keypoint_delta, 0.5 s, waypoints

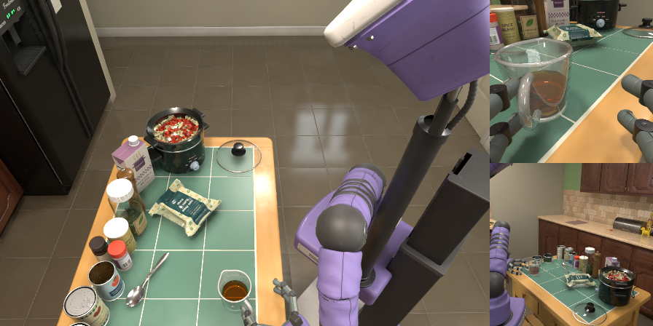R 43 880 359, -60 16 78, 79 0 61, 89, tips 18 -52 147, 18 53 147, -18 53 147, -18 -53 147. Camera 932, 0 72 69, 100 0 0

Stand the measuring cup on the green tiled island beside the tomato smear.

R472500478526500521474500480t500513500i500478500m500478500r500523500
